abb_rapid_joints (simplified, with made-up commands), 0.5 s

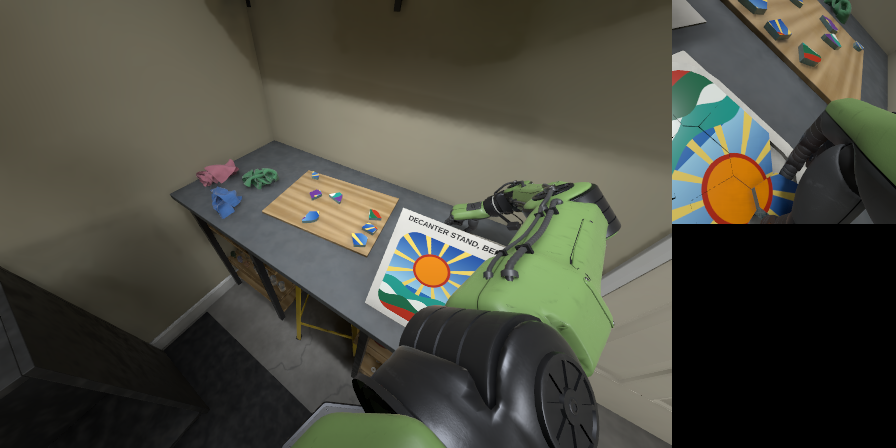R joints -54 87 38 60 63, 263 -728 37, 4 -11 -99, 91 41 0, 20, tips 14 22 124, 15 70 125, 6 45 63, -11 43 56. Torso joints 681. Base. Head -40 45. Camera 124 -72 620, 54 -44 -72, -64 -77 0
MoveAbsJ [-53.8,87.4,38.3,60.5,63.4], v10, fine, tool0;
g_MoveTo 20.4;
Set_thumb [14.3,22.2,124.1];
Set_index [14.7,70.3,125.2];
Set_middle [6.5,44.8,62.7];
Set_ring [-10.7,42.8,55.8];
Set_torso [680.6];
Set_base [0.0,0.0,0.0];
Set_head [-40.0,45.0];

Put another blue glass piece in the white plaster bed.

MoveAbsJ [-53.5,87.1,38.5,60.1,62.9], v20, fine, tool0;
g_MoveTo 5.2;
Set_thumb [15.6,32.6,122.1];
Set_index [16.1,60.6,123.1];
Set_middle [6.5,44.8,62.6];
Set_ring [-10.8,42.8,55.7];
Set_torso [676.9];
Set_head [-39.8,45.0];
